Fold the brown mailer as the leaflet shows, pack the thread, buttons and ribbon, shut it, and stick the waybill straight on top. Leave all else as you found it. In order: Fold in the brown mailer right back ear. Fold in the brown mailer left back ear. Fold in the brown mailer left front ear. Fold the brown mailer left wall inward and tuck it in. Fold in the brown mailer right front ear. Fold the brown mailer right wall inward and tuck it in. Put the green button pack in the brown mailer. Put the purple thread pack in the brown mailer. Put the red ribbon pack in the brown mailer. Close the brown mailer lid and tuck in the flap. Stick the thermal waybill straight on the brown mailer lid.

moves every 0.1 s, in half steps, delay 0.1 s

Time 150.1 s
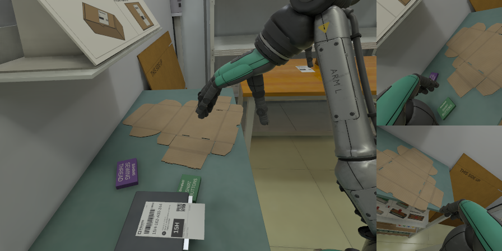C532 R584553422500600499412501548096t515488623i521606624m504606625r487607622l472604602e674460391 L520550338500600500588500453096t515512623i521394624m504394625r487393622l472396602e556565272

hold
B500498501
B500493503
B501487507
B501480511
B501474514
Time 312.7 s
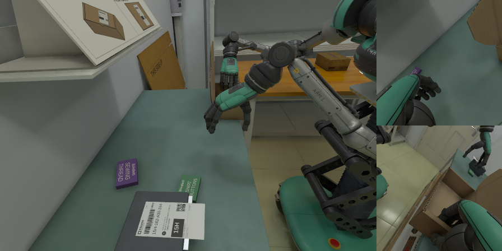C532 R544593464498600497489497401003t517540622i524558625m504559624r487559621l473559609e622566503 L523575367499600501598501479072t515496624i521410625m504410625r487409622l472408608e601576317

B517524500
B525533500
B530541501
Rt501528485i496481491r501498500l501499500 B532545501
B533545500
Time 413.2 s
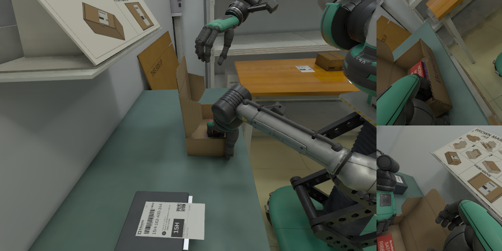C532 R515540404472594480423466446047t515516624i521577626m504578625r487578621l473580609e603475484 L521594362496600495497495400026t515473625i521433626m504432625r488432622l472430609e576552280

R473472471502536494500e472494473
R468472474499536496500e467496470
R465476475499536498500e465498469
R461482483494534498500e462506474 L501534496
R453490490489534501500e460516480
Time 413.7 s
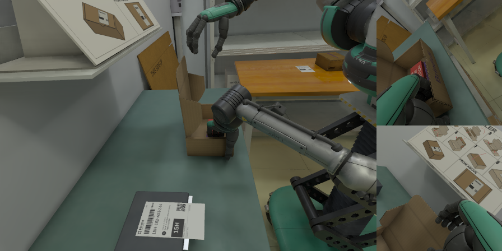C532 R507532397469595489409468475047t515516624i521577626m504578625r487578621l473580609e594474476 L521594362496600495497495400026t515473625i521432626m504432625r488432622l472430609e576552280

R447496497488534505500e459522484 Li501486501
R446500499488532505500e459526484
R454498499488526505500e468520487
R467500499491520504500e476516489 Li500486502
R479500500
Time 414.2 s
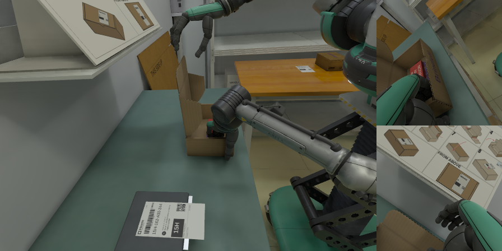C532 R496531397462592488407462504047t515516624i521577626m504578625r487578621l473580609e585480472 L521594362496600495497495400026t515473625i521432625m504432625r488432622l472430609e576552280

R489502501498504499500
hold
Li500487503
R496504499t500502500i500497500m500498500r500499500l500498500
R496506501t500506500i500494500m500495500r500495500l500494500
R494510500i500494500m500495500
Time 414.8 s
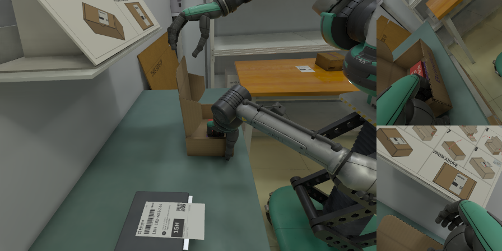C532 R495531397462592488408462506044t515517624i521575626m504577625r487578621l473579609e584480471 L521594362496600495497495400026t515473625i521433625m504432625r488432622l472430609e576552280

R492516500i500494500m500495500r500495500l499494500
R490522499t500504500i500494500m500495500r500495500l499495500
R490524499i500494500m500495500r500495500l500495500
R492524500t500504500i500494500m500495500r500496500l500495500 Li501486503
R491522502t500504500i500494500m500495500r500496500l500495500
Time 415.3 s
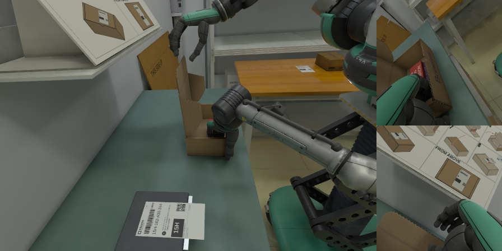C532 R494535397462592488407463506028t515524624i521566626m504568625r487569621l472570609e582482471 L521594362496600495497495400026t515473625i521433625m504432625r488432622l472430609e576552280

R489522501t500504500i500494500m500495500r500496500l500495500 Li501486502
R489524501t500504500i500493500m500495500r500496500l500495500
R492524500t500504500i500493500m500495500r500496500l500495500
R492518500t500504500i500493499m500495500r500496500l500495500
R492514500t500504500i500494499m500495500r500496500l500495500
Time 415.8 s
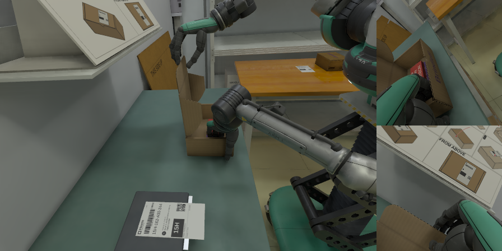C532 R493540397462592488407463505013t515529624i521556626m504561625r487563621l472562609e580484471 L521594362496600495497495400026t515473625i521433626m504432625r488432622l472430609e576552280

R494510500t500505500m500495500r500495500l500495500
R496506501500502500500t500505500i500498500m500495500r500495500l500495500
Rt500501500i499500500m500494500r500495500l500495500
Rt500503499i500498499m500499499r500493500l500494500
Rt501511496i499493497m500499498r500492500
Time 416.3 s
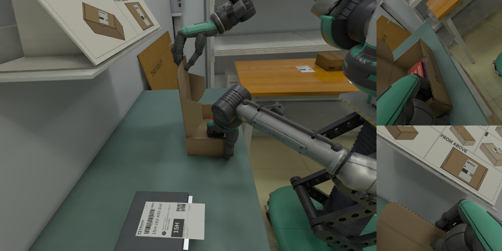C532 R493542397462592488408462506004t515533625i521552626m504552626r487555621l472554609e580485471 L521594362496600495497495400026t515473625i521433626m504432625r488432622l472430609e576552280

Rt502519494i499490496m500498498
Rt502521492i499489495m500497498l501498499
R499504502502500507500m500497499r500498500e504496501
R506506502503500520500i499488495r501496498e503502505
R515510500501502532500t501519493
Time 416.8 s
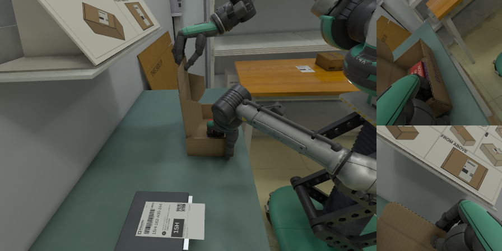C532 R493542397458590489409459505000t516537624i521551625m504551623r487549622l472552609e580485471 L521594362496600495497495400026t515473625i521433626m504432625r488432622l472430609e576552280

R520514502502502542500r501496498
R522518502503502549500e485524502
R520522502502502551500
R516526503502502551500e466554494 Li500488501
R512530503502502551500e461578499
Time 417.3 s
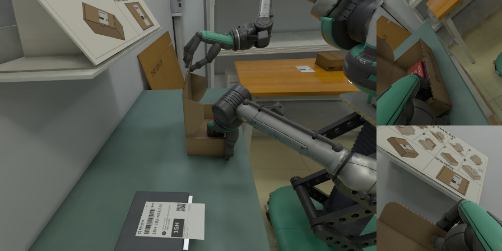C532 R499542396425565491434425503000t516537624i519551625m504551624r487549622l472553609e576493472 L521594362496600495497495400027t515473625i521432626m504432625r488432622l472430609e576552280

R509536505502502551500e461594497 Le501508502
R508540507502502551500e465600492 L501532496
R507544506502502551500t500517494i500487495m501497499l501497499e470602487 Li501489503
R502550507503504549500e476606483
R498562508502504544500e481604478 Li501490503
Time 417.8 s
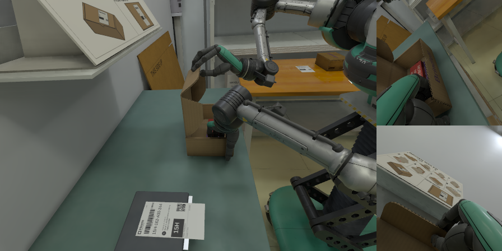C532 R503547396403524491476403500000t516538623i519551625m504552624r487550622l472553609e568517470 L521594362496600495497495400027t515473625i521431625m504432625r488432622l472430609e576552280

R491568508499502539500t499514495i500488495e489596474 L501534496
R490558505499500525500t500506498i500496498m500499499r501497499l500501500e495572480
R493540504t500501499i500501500m500501500r500499500e502544492 L501536496i501490502
R495530503500502500500t501500499i500501500r500499499l499503501e504530501
R494522500499502496500t501499500i500500499m500499499r500498498l499503500e505522504
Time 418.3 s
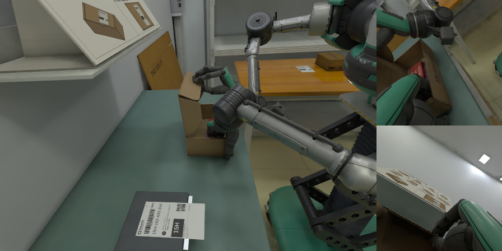C532 R504557395400498492502400500004t515536624i520554626m504556626r486556625l473552609e567533466 L521594362496600496497495400026t515473625i521432625m504432625r488432622l472430609e576552280

R494518498500500494500i500500499m500499498r501499499l500504500e507520506
R494516498500500494500t501497500i499502499m500501498r501499498l500506500e507516506 Li502490502
R495516496500500494500t500490500i500514500m500508499r502508497l501510500e507518506 L501534496
R495514496t499484500i501519499m500515499r501518498l500513500e507518506
R495512494499500496500t499489500i502519497m500515498r501515496l500511500e505516504 L502534494
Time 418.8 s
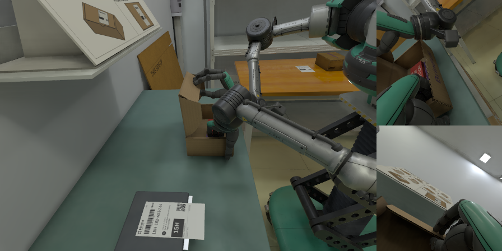C532 R504559395400501492499400500021t516529624i519564626m504565625r487564623l473562609e568537468 L521594362496600495497495400026t515473625i521433625m504432625r488432622l472430609e576552280

R495510494500500494500t500501500i501502499m500504499r502504497l499505500e505516504
R495512494499500489500t500500501i501499500m499504499r501501499l500506500e511518512 Li501489503
R497516497499500481500t500497500i500500501m499505500r500502501l500508500e516520517
R494522498498500472500i500501501l500509500e515512521
R492528498497498466500m500502500r499500501l500504500e511500520 Li500489502
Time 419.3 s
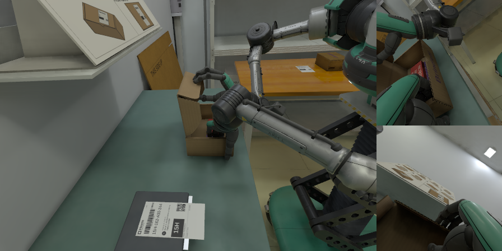C532 R504562394401511493489401501042t515521625i521577625m503579624r488578621l472577609e571541472 L521594362496600495497495400026t515473625i521433626m504432625r488432622l472430609e576552280

R484530499498498464500m501497501l500499500
R477530500499500466500i500497500m501495501r500496500l500498500
R483524501499500475500i501497500m501493501r500494500l500499500 Li500488501
R494514500499500483500t500496500i500502500m500496500r500498500l500503500
R513496499499500481500t500492500i500508500m500501500r500506500l501506500
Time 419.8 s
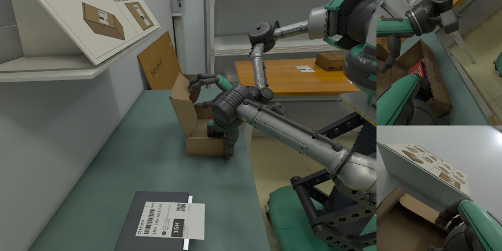C532 R502568394407536492464407502043t515519624i521575626m505580626r487576622l472578609e573540475 L521594362496600495497495400026t515473625i521433625m504432625r488432622l472430609e576552280

R530482498499500475500t500498500i500503499m500497499r500502500l500502500e508476523 Li501489502
R532470497497500468500t500495500i500505499m500503499r500506500l500505500e507466525
R523466498498500462500t500499500i500501500m499501500r500502500e508464523
R511466499499500460500t500493500i500507500m499508500r500507500l500507500e507464519
R501466498497500462500t500489500i500511500m499513500r500511500l500508498e504462514
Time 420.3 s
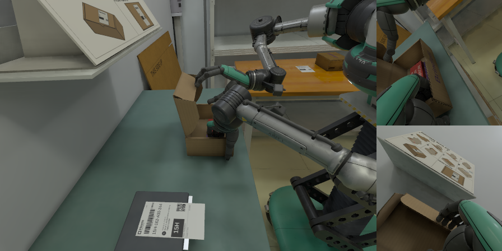C532 R510561394420559491440420504055t515512624i521582625m504582625r487582622l472586609e575532480 L521594362496600495497495400026t515473625i521432625m504432625r488432622l472430609e576552280

R494466498497500462500t500487500i500512500m500516499r500512500l500508497
R490468499498498462500m500513499l500506498 Li501489503
R490474499499498466500m500503500
R492480500497500474500m500497501
R494490498498500485500
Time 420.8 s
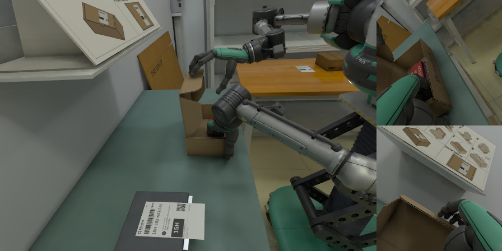C532 R510554393443582490418444505083t515499624i521594625m504599625r487595622l472596607e575524482 L521594362496600495497495400026t515473625i521433625m504432625r488432622l472430609e576552280

hold
R496502501
hold
Li500489502
hold
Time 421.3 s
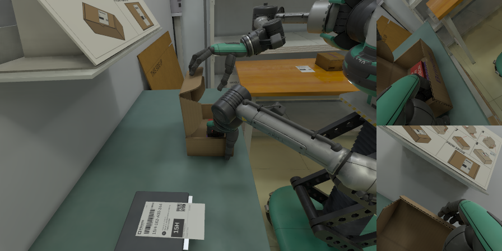C532 R510553393447584489415447505082t515498624i521595625m504595625r487595622l472596606e575523482 L521594362496600495497495400026t515473625i521433626m504432625r488432622l472430609e576552280

L502532494
L502526494494500498500
L501516496496500499500
L499498498498500499500i501489502
L498474499498500499500
L497446503500500500500i500496500
L498432501502500501500i500508499
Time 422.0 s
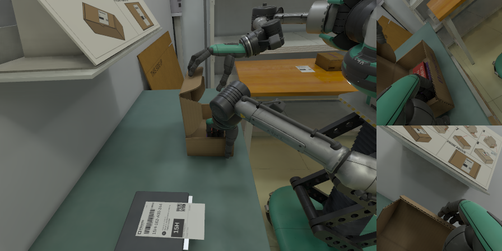C532 R509553393447584489415447505082t515498624i521595625m504595625r487595622l472596606e575523482 L520588362497600496497496400031t515473625i522422628m504432625r488432622l472430609e575551280

L499436498507500498500i500510498
R497500497501500498500 L500448492518498497500t500495499i500513498m500504500r500504500l500505500
R488498492503502490500 L504466487532496497500t500494500i500510499m500509501r500505500
R480492484506504481500 L507482483545496496500m500504501r500505500l500505500
R473486478508504471500e471468456 L505494483551496496500t500497500i500505500m500505500r500505500l500505500e552518465
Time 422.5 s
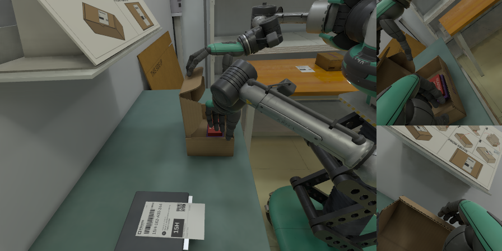C532 R507552392453588492412453506082t515498624i521595625m504595625r487595622l472596606e573521479 L521575360499598518499518402015t515468625i521438626m504439626r488436622l472435609e580550274

R468484474510504465500 L503502482553496497500t500498500i500502500m500501500r500505500l500504500
R466486473511504464500 L503508484552496499500t500493498i499504499m500504499
R469494477509502463500 L502514486552496500500t500499500i500502500m500502500r500501500
R477506487504502464500 L500518485552494500500t500496499i500503499m500502499r500501500
R485518494501500467500 L499520487551494502500t501487495i500508497m500504498
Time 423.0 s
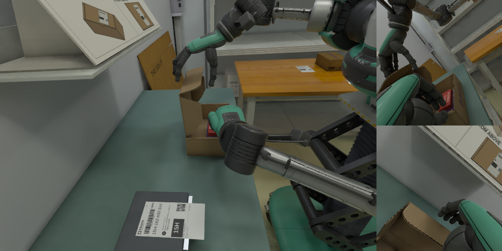C532 R500551386485599500401485506082t515498624i521595625m504595625r487595622l472596606e565515465 L522576358499578562502562422007t515464624i521443625m504442625r488441622l472439609e593559270

R492520500500500473500 L500522492547494503500t500500501i500499500m501500500
R496514501499500483500 L502522501537496502500m500499501
R498508501498500491500 L502522509521498500500
L502520513509500498500e501512513
L502514509t500501500
